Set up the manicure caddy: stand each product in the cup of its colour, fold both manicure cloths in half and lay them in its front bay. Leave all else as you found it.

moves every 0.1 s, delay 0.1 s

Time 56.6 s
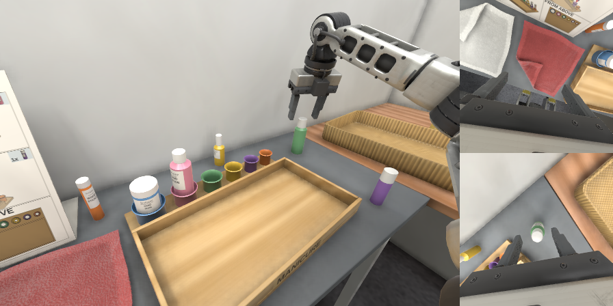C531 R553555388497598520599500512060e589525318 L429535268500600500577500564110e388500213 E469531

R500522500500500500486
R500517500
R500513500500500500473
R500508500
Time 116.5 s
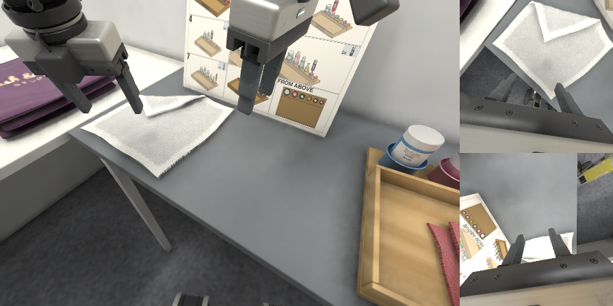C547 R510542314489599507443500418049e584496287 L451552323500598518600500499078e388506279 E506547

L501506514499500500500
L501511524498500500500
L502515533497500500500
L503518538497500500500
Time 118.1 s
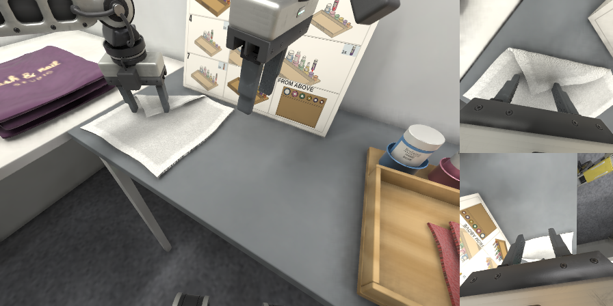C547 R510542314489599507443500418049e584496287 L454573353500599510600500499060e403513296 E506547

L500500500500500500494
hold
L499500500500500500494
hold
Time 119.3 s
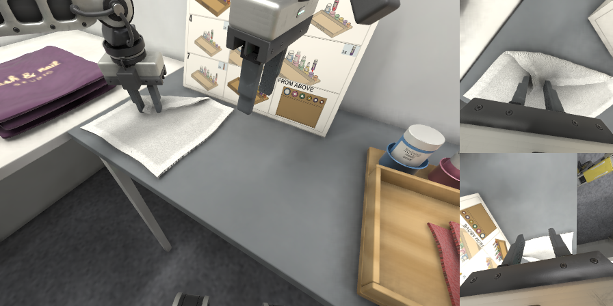C547 R510542314489599507443500418049e584496287 L454573353501599510600500499024e403513296 E506547

L500500500500500500494
hold
L500501500500500500494
hold
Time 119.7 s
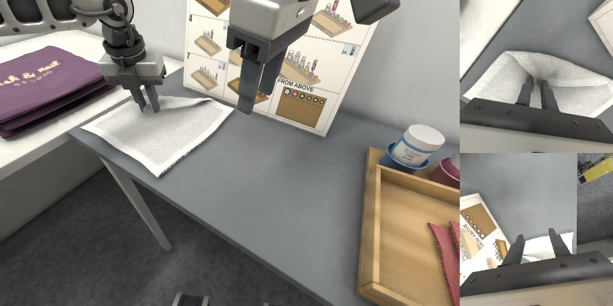C547 R510542314489599507443500418049e584496287 L454573353501599510600500499013e403513296 E506547

L500500500500500500496
hold
L500500500500500500497
hold
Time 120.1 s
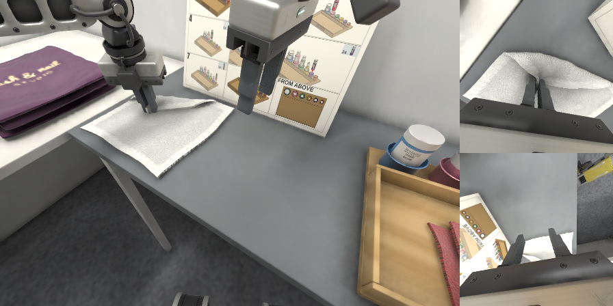C547 R510542314489599507443500418049e584496287 L454573353501599510600500499003e403513296 E506547

L500498501
L500491502
L500482506500500500497
L500475513
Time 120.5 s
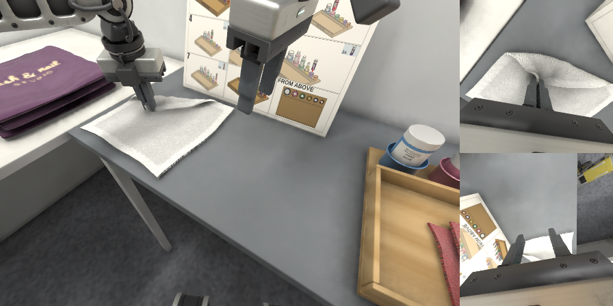C547 R510542314489599507443500418049e584496287 L454571354501599510600500499003e403512296 E506547

L501475521
L501481529500500501504
L500491534
L500501535
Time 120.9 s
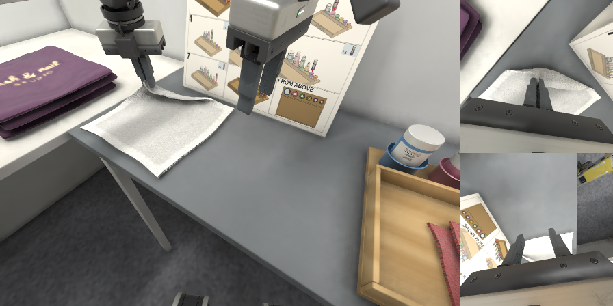C547 R510542314489599507443500418049e584496287 L454562364500600510600500499003e410509300 E506547

L500510533
L500517528
L500521521
L500520514
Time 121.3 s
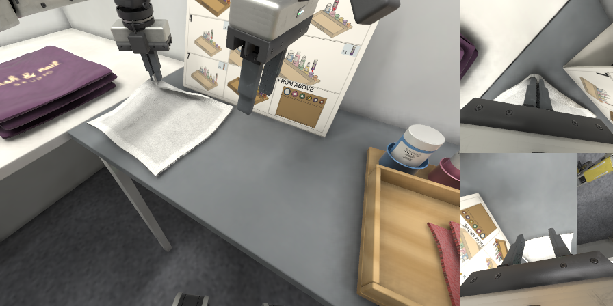C547 R510542314489599507443500418049e584496287 L454567377500600510600500499003e422513306 E506547

L500515509
hold
hold
hold
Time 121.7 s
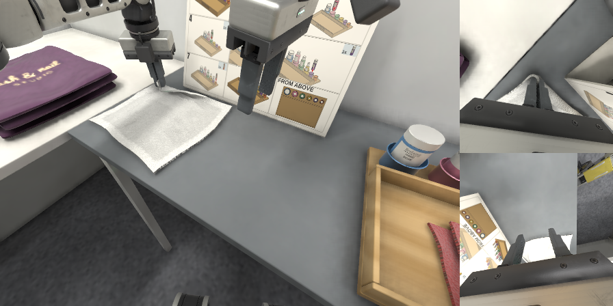C547 R510542314489599507443500418049e584496287 L454572380500599510600500499003e426517308 E506547

L500500500
L500500500500500500517
L500499501
L500498503500500500528
L500496504
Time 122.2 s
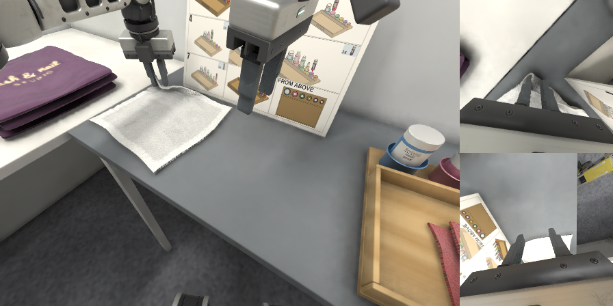C547 R510542314489599507443500418049e584496287 L454571380500599510600500499020e426517308 E506547

L500495503
L500490501
L500485500
L500483499
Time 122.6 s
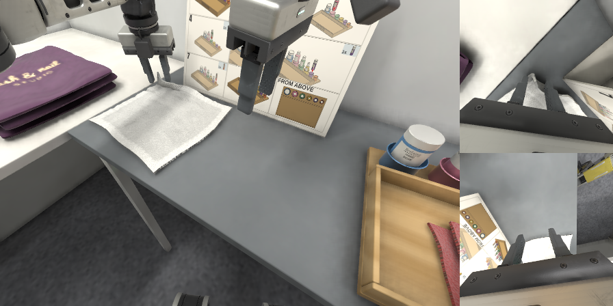C547 R510542314489599507443500418049e584496287 L454569381500599510600500499034e428516309 E506547

L501485499
L501490499
hold
L499500500
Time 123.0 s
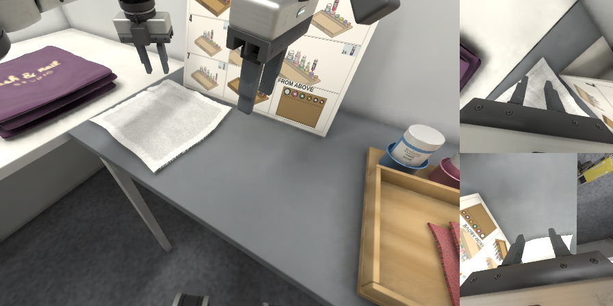C547 R510542314489599507443500418049e584496287 L454563381500599510600500499034e428514308 E506547

hold
hold
R495504503 L499501498499498499500
R489509508500501500500 L497501497498494499503
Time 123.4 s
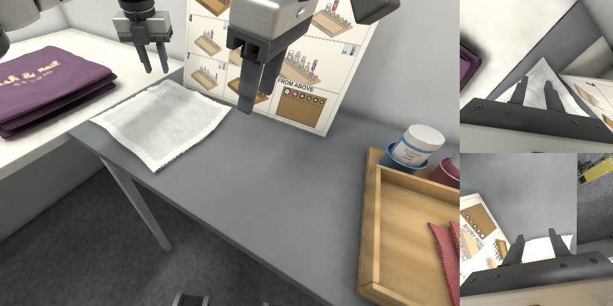C547 R510542314489599507443500418049e584496287 L454562381500599510600500499034e428514308 E506547

R479516515 L495501494498490499500e495496499
R472522520500502500500 L494501491497486499503e492495497
R466527523500502500500 L493501489496483498500
R464528525500502500500 L493501489496482497500
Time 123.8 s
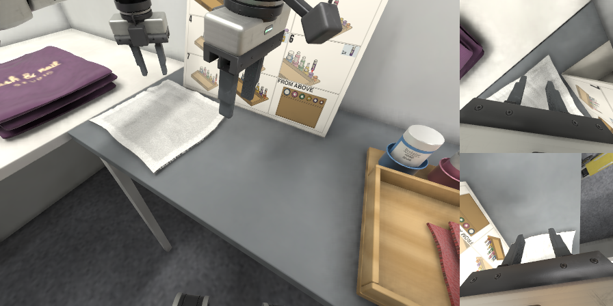C547 R502548320490599507441500419049e576499291 L452563379500600507599499513040e426513308 E506547

R464528525501502500500 L493501489496482498500
R466526524501503500500 L492500488495482498505
R472521520 L493501488495482498500
R481515514 L493501488496482498500
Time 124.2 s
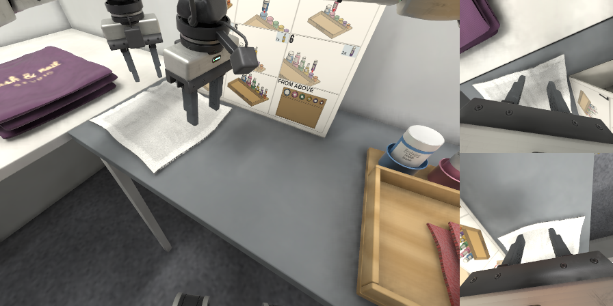C547 R487560330490599508438500421049e558506297 L449564374502600501592498539045e422513306 E506547

R490507507501501501500 L493501488496482498500
R496502503 L493501489495482498504
L494501489495483498500
L494501490496484498500
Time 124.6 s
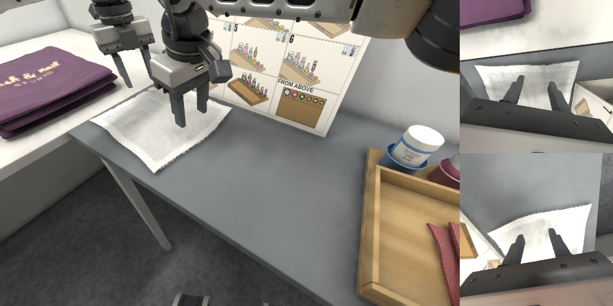C547 R482564334490599508437500422049e552509298 L446564369506600495578498563049e417513304 E506547

L494500492497487498500
L497500494498491499500
L499500496499495499500
hold
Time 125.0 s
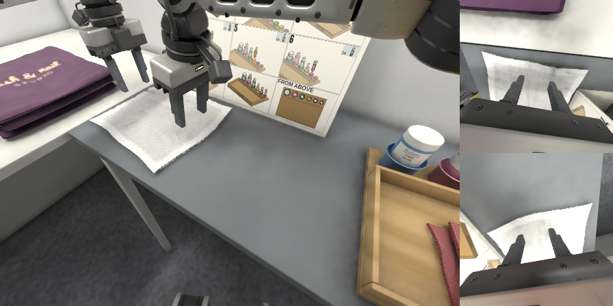C547 R482564334490599508437500422049e552509298 L444564365510599492564500577049e412513302 E506547

hold
hold
hold
R499508500 L499508500
R499516500500499500500 L498516500500499500500
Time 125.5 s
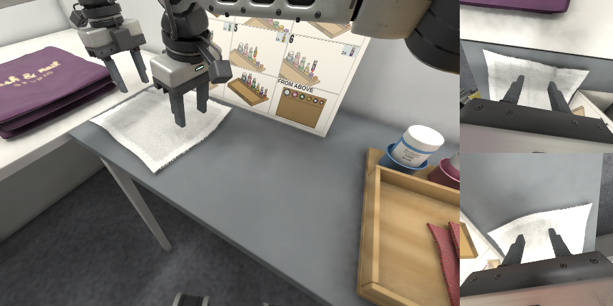C547 R482564334490599508437500422049e552509298 L444564365510599492563500578049e412513302 E506547

R499521500 L498522500
R499521500 L499522499
R499517500 L500517499
R499512500 L500511500
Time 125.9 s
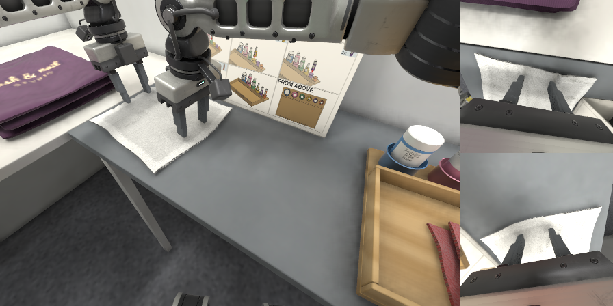C547 R481572334490599508438500422049e552513299 L443572365510599492562500579049e410517302 E506547

L500505500
hold
hold
R501502499499500500493 L499502501500500500493
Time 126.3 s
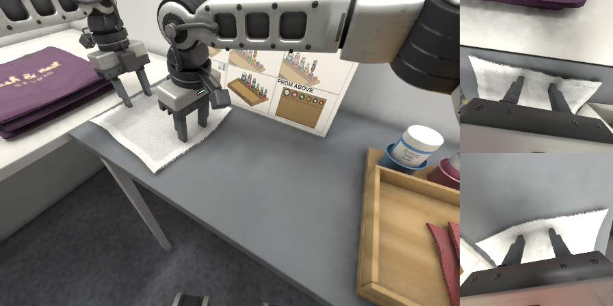C547 R481575335490599509438500421049e552514299 L443575365511599492562499579049e410518302 E506547

R502503499 L498502502
R502503499500500500493 L499502501499500500493
hold
R501502499500500499493 L499502500500500501493
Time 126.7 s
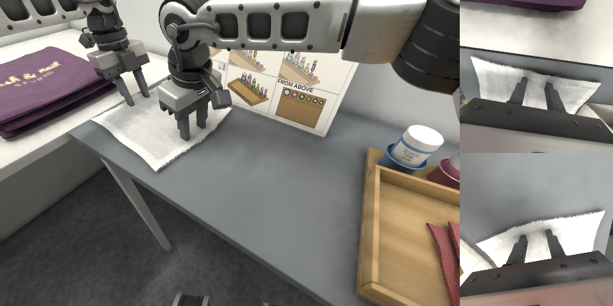C547 R481575334489599508438500421038e552514299 L443575365511599492562500579035e410518302 E506547

Le501496500
R501502500499500499493 L499502500500500500493
hold
R501503500500500500493 L499502501500500500493
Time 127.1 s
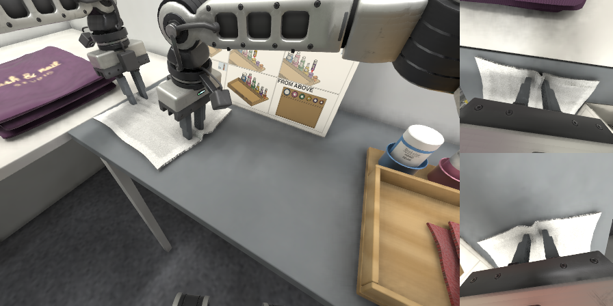C547 R481575334490599508438500421024e552514299 L443575365510599492562500579022e411517302 E506547

hold
R501502500499500500493 L500502500500500500494
hold
R500503500500500499496 L499502500499500500497
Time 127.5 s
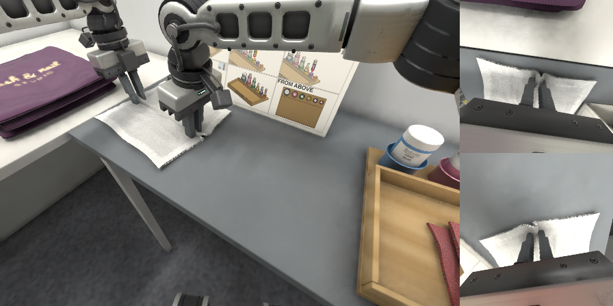C547 R481575334489599508438500421011e552514299 L443575365511599493562499579010e410517302 E506547

hold
R500502500500500500497 L499503500500500501497
hold
hold
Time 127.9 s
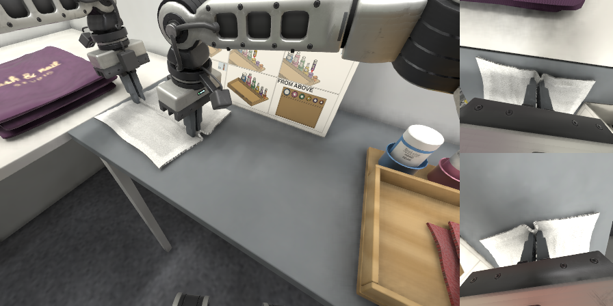C547 R481575334490599509438500421004e552514299 L443575365510599492562500579004e411517302 E506547

R500496500 L499496499
R500487500 L499487499
R501475500500501500504 L499475500500500500504
R501466500 L500466500
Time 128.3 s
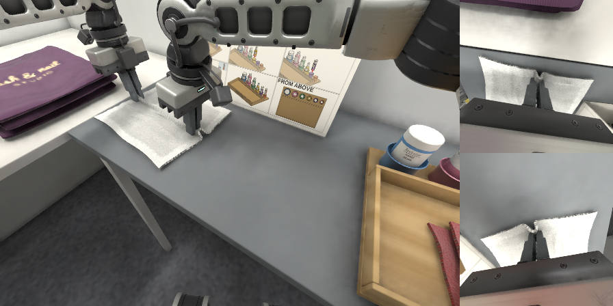C547 R481572334490599508438500421004e552513299 L443572365510599492562500579004e411515302 E506547

R500460500 L500460500
R500458500 L500458500
R500457500 L500457500
R501458499499499499500 L501458500
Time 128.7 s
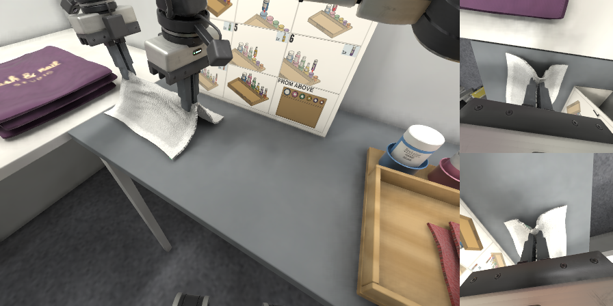C547 R482556334489599509438500422004e552506297 L443556365510599492562500579004e413509301 E506547

R505459497500498499500 L504459496500499500500
R511462494500497500500 L509461489500497500500
R522471488500494500500 L519471479500494500500
R532484483500491500500 L527484469500491500500e485486486
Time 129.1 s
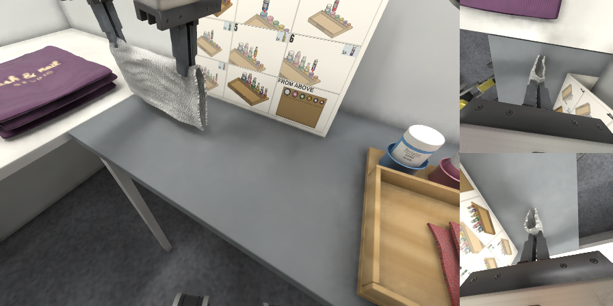C547 R484538333490599508440500420004e551498293 L444538363510599493560500580004e417502300 E506547

R538493480500490500500 L532494464499490500500e482489483
R540498479499489500500 L533498461499489499500
R540500479499489500500e545500491 L534500461500489499500
R540501478499489500500 L534501461500489499500
